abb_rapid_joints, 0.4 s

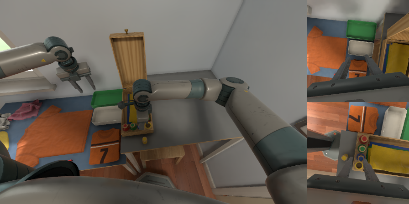R joints 73 3 -91 110 73 -89 -1, 407 132 103, -3 10 -99, 95 31 0, 42. L joints 83 75 -85 117 -102 87 -105, 525 471 195, 15 10 -98, 54 -84 0, 59. Torso joints 904. Base. Head 10 52. Camera 130 17 675, 60 10 -79, 17 -98 0
T_ROB_R: MoveAbsJ [72.7,2.5,-90.7,110.4,73.1,-88.8,-0.6], vmax, fine, tool0;
T_ROB_R: g_MoveTo 41.6;
T_ROB_L: MoveAbsJ [83.4,75.1,-85.3,117.3,-102.2,86.7,-104.9], vmax, fine, tool0;
T_ROB_L: g_MoveTo 59.2;
Set_torso [904.1];
Set_base [0.0,0.0,0.0];
Set_head [10.0,52.0];

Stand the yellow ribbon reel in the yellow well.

T_ROB_R: MoveAbsJ [71.9,3.6,-91.5,116.3,72.0,-89.8,4.0], vmax, fine, tool0;
Set_base [-0.1,0.1,0.0];
Set_head [9.8,51.9];
